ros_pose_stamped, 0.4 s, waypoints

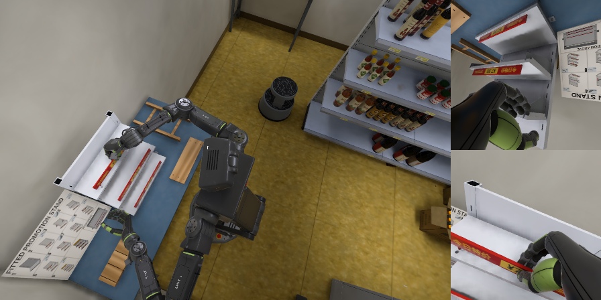R 563 75 420, 6 33 -94, 100 -1 6, 1, tips 15 40 124, 24 55 125, 5 55 125, -10 43 55, -22 41 50. L 460 341 356, 98 4 19, -17 67 72, 36, tips 15 -21 124, 21 -72 125, 4 -72 125, -12 -73 121, -27 -74 109. Base. Camera -3 243 1394, 8 -40 -91, -93 -37 8
right_pose: {position: {x: 0.5633, y: 0.0754, z: 0.4204}, orientation: {x: -0.698, y: -0.695, z: -0.140, w: 0.095}}
right_gripper: {position: 0.0006}
right_thumb: {thumb_x: 0.0147, thumb_y: 0.0396, thumb_z: 0.1242}
right_index: {index_x: 0.0236, index_y: 0.0554, index_z: 0.1252}
right_middle: {middle_x: 0.0052, middle_y: 0.0550, middle_z: 0.1253}
right_ring: {ring_x: -0.0102, ring_y: 0.0435, ring_z: 0.0555}
right_little: {little_x: -0.0220, little_y: 0.0414, little_z: 0.0505}
left_pose: {position: {x: 0.4602, y: 0.3407, z: 0.3556}, orientation: {x: 0.244, y: 0.587, z: 0.323, w: 0.701}}
left_gripper: {position: 0.0363}
left_thumb: {thumb_x: 0.0149, thumb_y: -0.0209, thumb_z: 0.1241}
left_index: {index_x: 0.0208, index_y: -0.0723, index_z: 0.1255}
left_middle: {middle_x: 0.0040, middle_y: -0.0722, middle_z: 0.1254}
left_ring: {ring_x: -0.0123, ring_y: -0.0729, ring_z: 0.1213}
left_little: {little_x: -0.0270, little_y: -0.0745, little_z: 0.1088}
base: {forward: 0.0000, left: 0.0000, turn_left: 0.000}

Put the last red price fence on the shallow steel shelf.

right_pose: {position: {x: 0.5646, y: 0.0802, z: 0.4158}, orientation: {x: -0.686, y: -0.707, z: -0.129, w: 0.110}}
right_gripper: {position: 0.0002}
right_thumb: {thumb_x: 0.0160, thumb_y: 0.0588, thumb_z: 0.1162}
right_index: {index_x: 0.0216, index_y: 0.0456, index_z: 0.1213}
right_middle: {middle_x: 0.0054, middle_y: 0.0447, middle_z: 0.1205}
right_ring: {ring_x: -0.0105, ring_y: 0.0429, ring_z: 0.0556}
right_little: {little_x: -0.0214, little_y: 0.0410, little_z: 0.0508}
left_pose: {position: {x: 0.4606, y: 0.3408, z: 0.3555}, orientation: {x: 0.244, y: 0.587, z: 0.323, w: 0.701}}
left_gripper: {position: 0.0362}
left_thumb: {thumb_x: 0.0150, thumb_y: -0.0210, thumb_z: 0.1241}
left_index: {index_x: 0.0208, index_y: -0.0727, index_z: 0.1256}
left_middle: {middle_x: 0.0040, middle_y: -0.0722, middle_z: 0.1253}
left_ring: {ring_x: -0.0126, ring_y: -0.0727, ring_z: 0.1211}
left_little: {little_x: -0.0269, little_y: -0.0738, little_z: 0.1088}
